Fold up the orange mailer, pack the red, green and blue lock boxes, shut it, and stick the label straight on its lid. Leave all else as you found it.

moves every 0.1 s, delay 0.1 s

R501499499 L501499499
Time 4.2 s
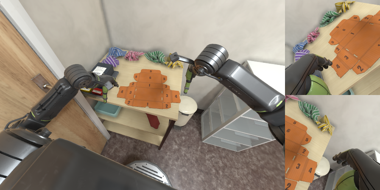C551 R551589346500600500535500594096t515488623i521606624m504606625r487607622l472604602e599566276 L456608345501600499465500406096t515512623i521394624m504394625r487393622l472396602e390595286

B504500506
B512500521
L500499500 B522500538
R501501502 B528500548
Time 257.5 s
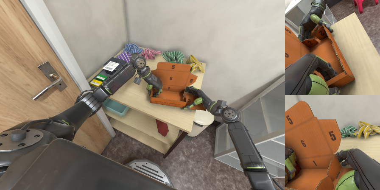C551 R557621348417548528521480596096t516480618i520612621m504610623r488606622l472606601e592611236 L514624353491600498402492519003t515468624i525450623m504449621r490457558l479461557e438596319

Rt499502501i501493503 Li495509496m501507497l501499498
Lt505463482m500506497r500500498l500500498
Lt504467484i497509496m499505497l500500498
L500505499t503470487i499508497m499504498l500500498
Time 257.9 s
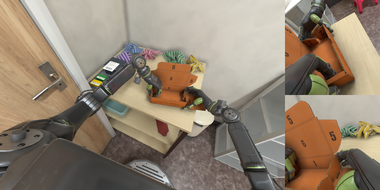C551 R557621348417548528521480596096t515480618i520613621m504610623r488606622l472606601e592611236 L514624353491600497402492518003t515466624i522448623m506447622r490456556l479460554e438596319

L500507499t503472488i499507497m500504499l500499498
L500510499t503473489m500503499
L500513499t503474490i499506498l500499498
L500515499t503475490i499506497m500504498
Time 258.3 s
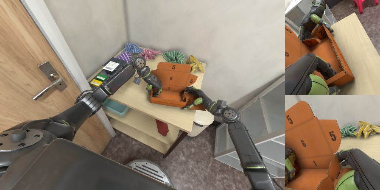C551 R557621348417548529521480596096t515480618i520613621m504610623r488606622l472606601e592611236 L514624354492600498402492518004t515467624i523448623m505447622r490456555l478459552e438596319

L500516499t503475491l500499499
L500517499t502476491m500503499
L499517499i499505498
Ri501491503 L499518499
Rt500501500
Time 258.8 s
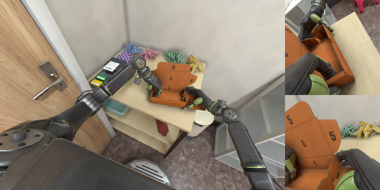C551 R557621348417548528521480596096t515480618i520613621m504610623r488606622l472606601e592611237 L515625354492600499402492518004t515468624i523449623m506448621r490457554l478458551e438596319

hold
L498518499
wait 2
Rt499501500 L499514499497500502500t502477492i499503499m500501500
L501508498497502505500t502479493m500500501
L501508498498502505500t501480493i499503499
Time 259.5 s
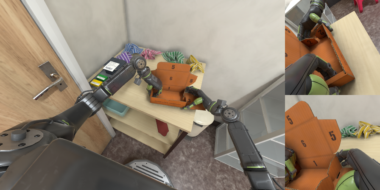C551 R557621348417549528521480596096t515480618i520612621m504610623r488606622l472606601e592611237 L514625354491600499402491519004t516468624i523449623m506448621r490457554l478458551e439596320

L501510498t501481494i499502499
L501512498
L500515498
L500516498t501482494i500502500
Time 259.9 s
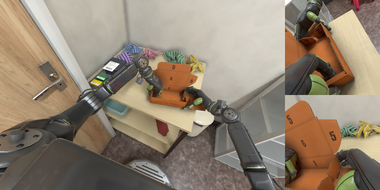C551 R557621348417548529521480596096t515480618i520612621m504610623r488606622l472606601e592611236 L515625354486599499403487520005t516468624i522449623m506447622r490457554l478458551e440595320

L500517498m500499500
L499517498
L499518498
L498519498
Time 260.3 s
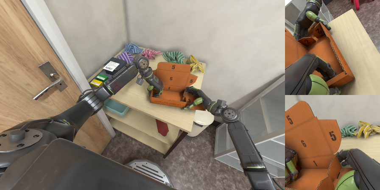C551 R557621348417548528521480596096t515480618i520612621m504610623r488606622l472606601e592611236 L515626354487599500403487520006t515470625i522451622m506447622r490457553l478458551e440595320

hold
L498519499t501480494
L498520499
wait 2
L497512498501500500500
L496500496507500498500
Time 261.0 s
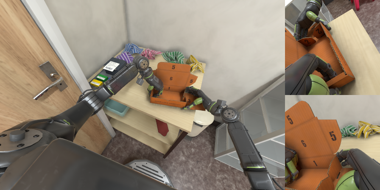C551 R557621348417548528521480596096t515480618i520612621m504610623r488606622l472606601e592611236 L515626354487599502403487520006t515470625i523451623m506447622r490457554l478458551e440595320

L495497495512500496500
L495500495514501493500t501482495i499502499
L495502495512501491500t501484495i499504498m500501500
L495503497508501491500i499503499
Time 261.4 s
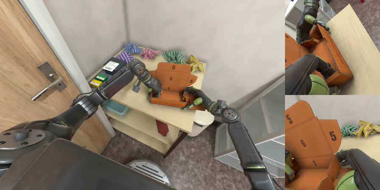C551 R557621347417548528521480596096t515480618i520611621m504610623r488606622l472606601e592611235 L513625353497598519402493519005t515467624i523448623m506446623r490457556l478458551e431599314

L495504499501501493500
L497504501494501497500
L498503502489501501500
L499503503487500503500i499506498m500502499
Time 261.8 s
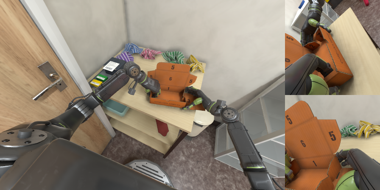C551 R556621348417548528521480596096t516480618i521611621m504610623r488606622l472606601e592611236 L513625353503599514402500521005t515467624i523447624m506446623r490456555l478458551e430600314

L499504503488500502500
L498505502491500501500
L497505502493499501500
L497506502t503483495i499504498
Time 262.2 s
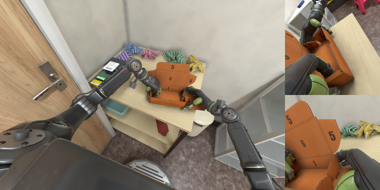C551 R556621348417548528521480596096t516479618i521611621m504610623r488606622l472606601e592611236 L513625353500600504402500521005t514468625i522448624m506447622r490457554l478458551e433598317

hold
Lt504483495
hold
Rt497502501
hold
L497506501496499498500m500499500
L496506501495499493500
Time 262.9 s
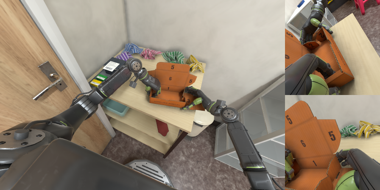C551 R556621348417548528521480596096t516479618i521611621m504610623r488606622l472606601e592611236 L513625353501600503402500521006t514469625i522449623m506447622r490457554l478458551e433598317

L496507502495499492500t505482494m501500500
Lm500501500
hold
Li500503499
